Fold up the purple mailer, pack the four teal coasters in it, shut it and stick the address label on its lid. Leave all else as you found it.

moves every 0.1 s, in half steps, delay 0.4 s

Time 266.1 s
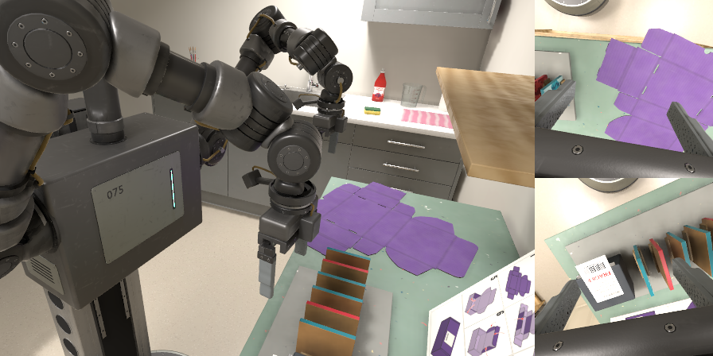C527 R512600363500600500550500586110e448507343 L542593468500600500550500587110e503517518

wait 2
L499498502
L500498504498500499500
L499496506496502498500
L499494511497502496500
L500492513497502496500e484502514
L499492515495502496500e480502517
L498490517494504495500e478506523
L499492520494504495500e478510527
L498492521494506495500e477514529
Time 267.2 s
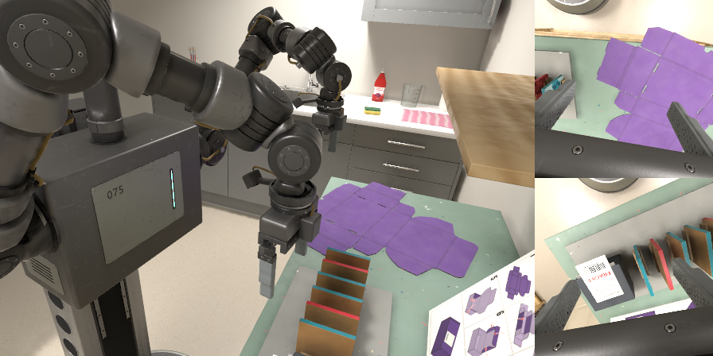C527 R512600363500600500550500586110e448507344 L542592470502600498551501586110e501518521

L497490523492506494500e473516533
L497490525490506493500e469518536
L497492525491508491500e468522538
L495494524491510491500e470528539
L495496524488510492500e470532539
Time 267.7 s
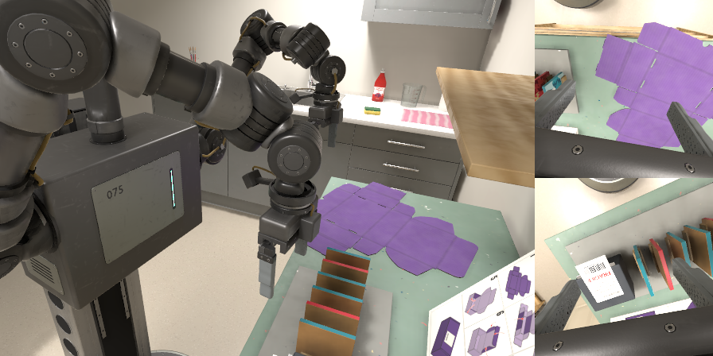C527 R512600363500600500550500586110e448507343 L542589475506599491554504584110e494521529

L495496524488510492500e469534540
L496498522487512489500e471540541
L495500520488514488500e472544540
L494502517488516488500e474548539
L496502513486518487500e478552536
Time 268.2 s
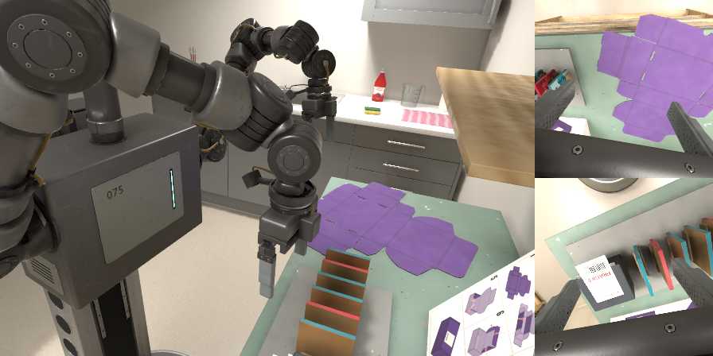C527 R512600363500600500550500586110e448507343 L541588481512598482561507579110e487527538

L497504510486518487500
L498506508487520485500
L498508504487522485500
L499508497488524483500
L500506491487526480500e502566523
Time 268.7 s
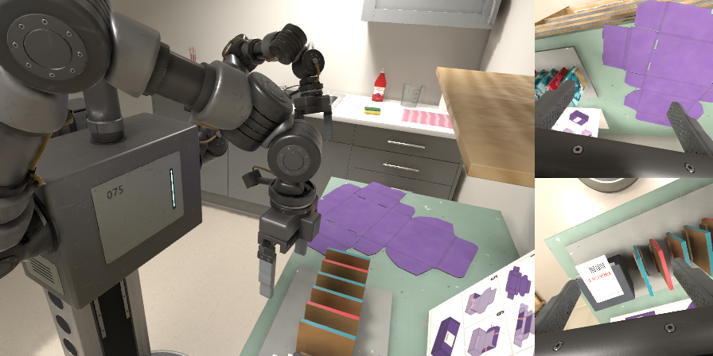C527 R512600363500600500550500586110e448507343 L540588486519593467572509569110e480540549

L501504485487528480500e510570521
L502504483490528479500e517568515
L503504479491528478500e517562511
L506500474492530476500e523558507
L503496470493532474500e528556502
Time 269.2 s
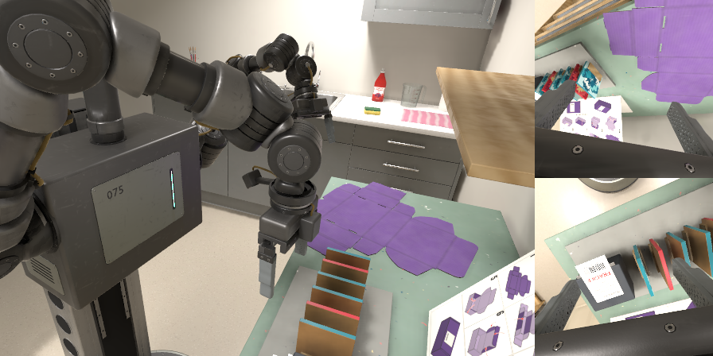C527 R512599363500600500550500586110e448507343 L539590486525583450588503548110e478560557

L503492466494532472500e531552500
L504490464494532471500e533546496
L505486462495532469500e537542493
L503482462498532468500e541532489
L502478461500532469500e545522486
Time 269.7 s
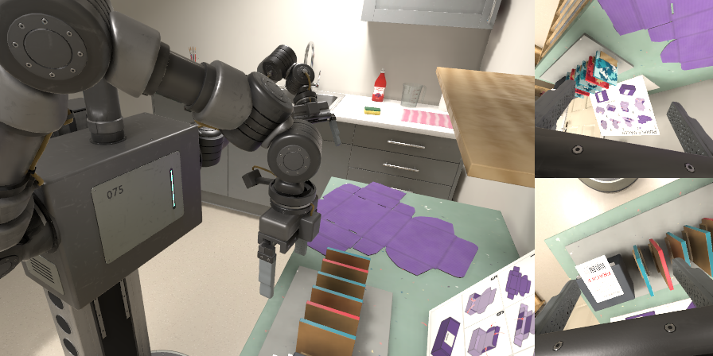C527 R512600363500600500550500586110e448507344 L540590479526572436596484522110e485576559

L502476461501530467500e543516485
L499474462502530465500e541512485
L497472465502530463500e536506482
L496470467504528464500e536498482
L494468466507526463500e537490483
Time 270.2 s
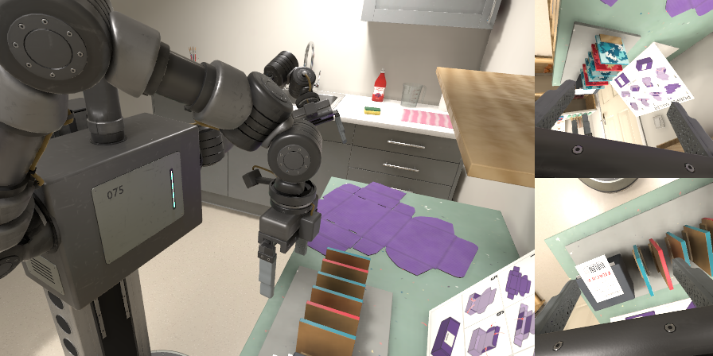C527 R512600363500600500550500586110e448507344 L542585469525563426590456493110e496584555

Re497502501 L494468468507526463500e533488483
L492468471508524466500e527482486
L492474476510522471500e525474486
L490490475516522477500
L495512464529524481500e541446467
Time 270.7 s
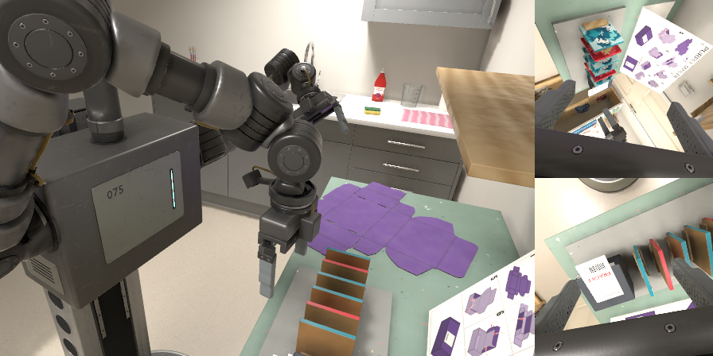C527 R512600363500600500550500586110e448507344 L541578460526558423568432472110e504584552

L506536452541528480500e545422458
L513548446545532477500e540412451
L513558446545534477500
L512562453542534478500
L510564458539536479500e540438437
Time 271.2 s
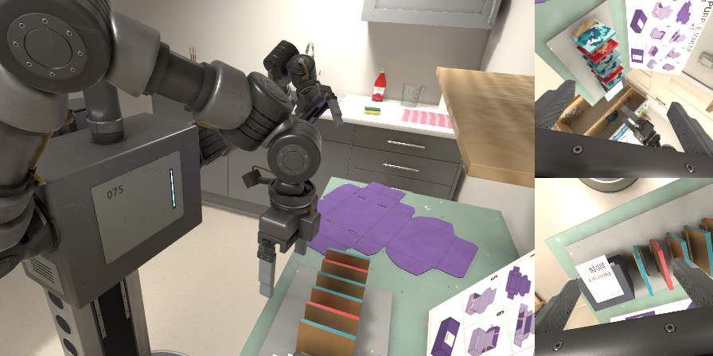C527 R512599363500600500550500586110e448507344 L539575453523563426540425448110e513575546

L507562463535536479500e533446438
L504558469531534482500e531458442
L503554475529532485500e529462441
L501548480529530487500e524462443
L501546485526528488500e521470448
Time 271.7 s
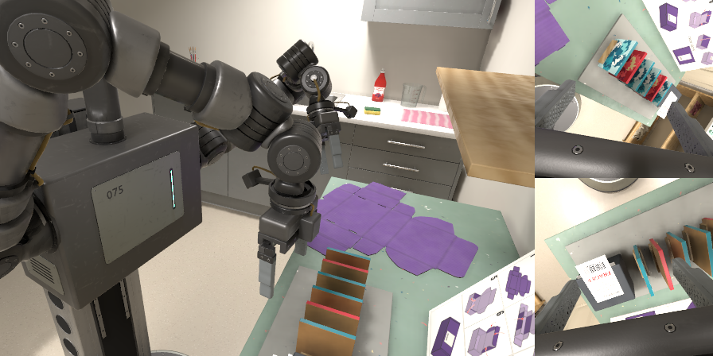C527 R512600363500600500550500586110e448507344 L543591438519586452499451413110e526552527

L499542488522526491500e518478453
L500536491520524492500e514480458
L499530493517520493500e514484462
L498526495513518495500e511486470
L497522496511514496500
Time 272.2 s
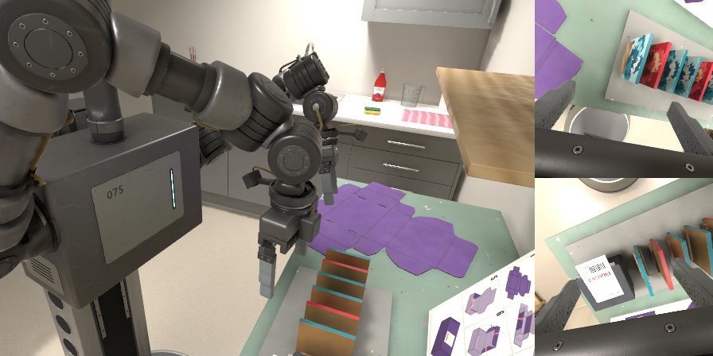C527 R512600363500600500550500586110e448507344 L544606432519594471468478408110e533543512

L499516497508510497500
L500510500506508496500
L500506500504504497500
hold
hold
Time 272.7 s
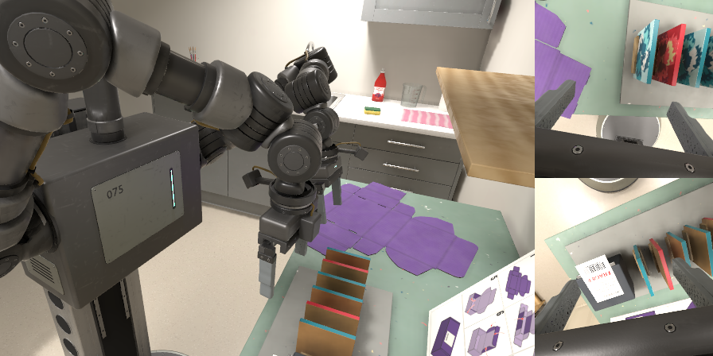C527 R512600363500600500550500586110e449507344 L543613431519596481452492413110e536540504

hold
B500500501
B500500505
B500500511
B500500517
B500500522
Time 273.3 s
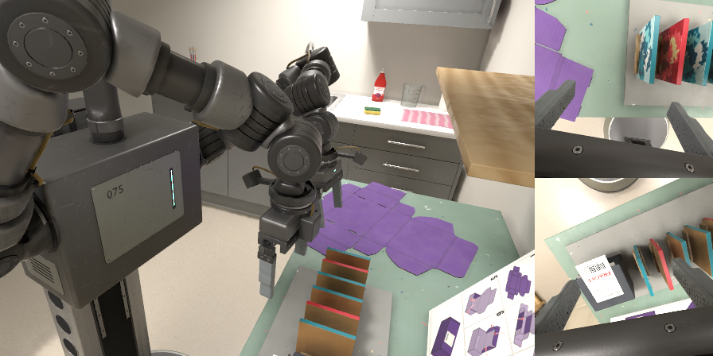C527 R512600363500600500550500586110e449507344 L543614431520596483449495414110e536540503

L499500502 B500500528
L499500502 B500500534
B500500539
R499500502 B500500544
L499500502 B500500548
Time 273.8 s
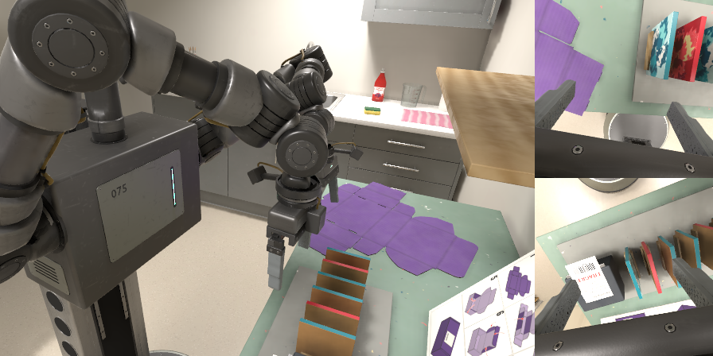C527 R515600369500600500545500589110e452507345 L543614438521596484455495411110e532540508

B500500554
B500500558
R499498502 L499500502 B500500562
B500500566
B500500569
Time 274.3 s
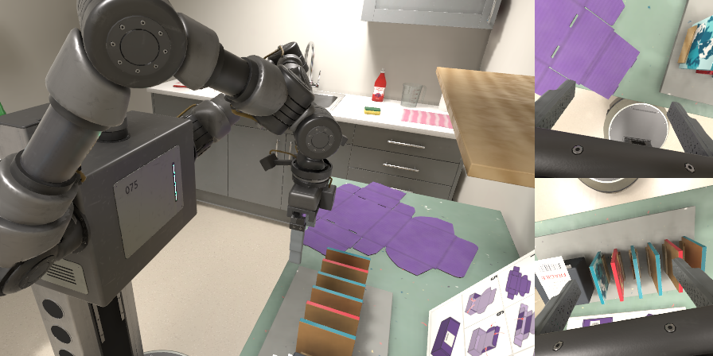C527 R522600386500600500530500595110e463507352 L538614460524596488470495405110e517540526

R500500500 B500500572
R500500500 B500500576
B500500577
B500500580
L497498501 B500500581
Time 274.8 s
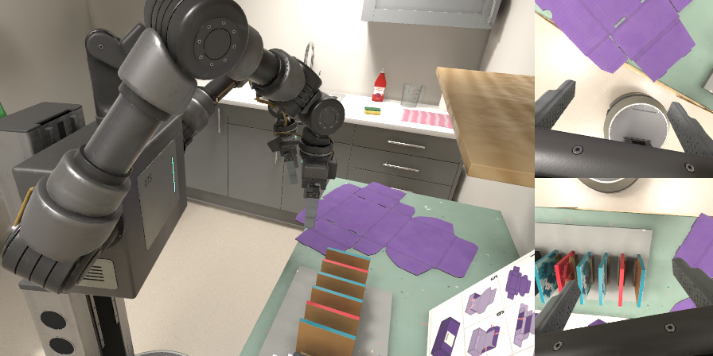C527 R527599418500600500502500600110e481507371 L522615493526596495498495400110e480540553

B500500583
B500500584
B500500584
B500500585
B500500585
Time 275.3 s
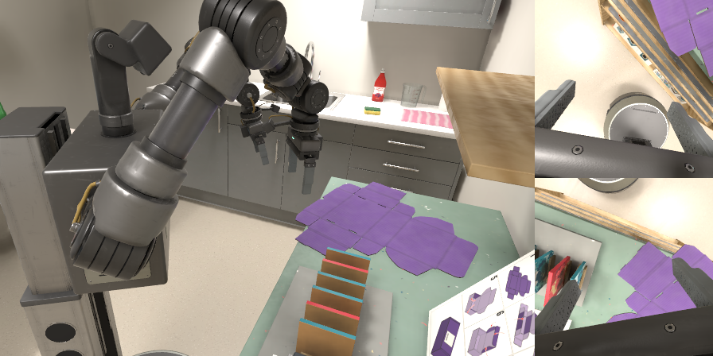C527 R522600453500600500472500596110e493507394 L494614523527596503528495404110e436540567

B500500583
B500500581
B500500580
B500500580
B500500576
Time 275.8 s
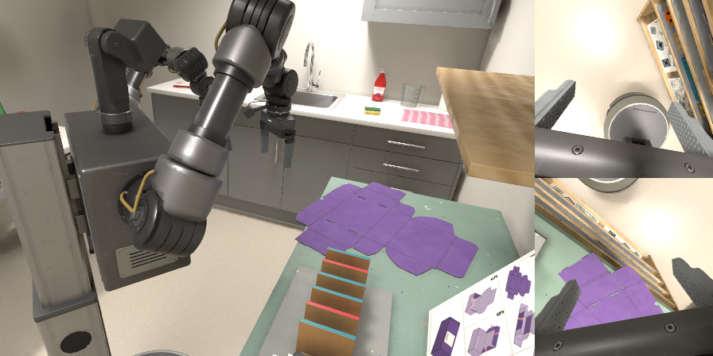C527 R508600484500600500445500584110e497507416 L461614542525596510555495416110e398540568

B500500573
B500500571
B500500568
B500500563
B500500560
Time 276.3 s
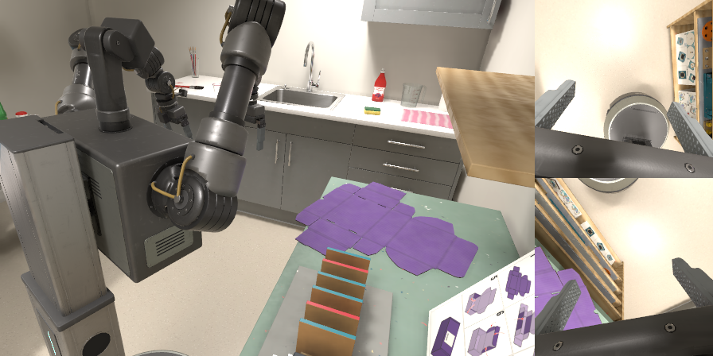C527 R484599509500600500423500563110e494507441 L422614551521596517577495436110e353540557

L503500499 B500500555
R503500499 B500500551
B500500545
B500500540
B500500535
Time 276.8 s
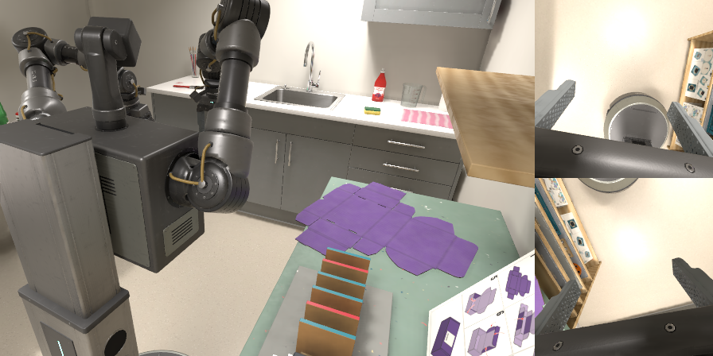C527 R458599525500600500409500540110e484507464 L387614549515596522591495459110e316540533

B500500530
R503500499 L502500501 B500500525
B500500518
B500500512
R503500499 B500500507
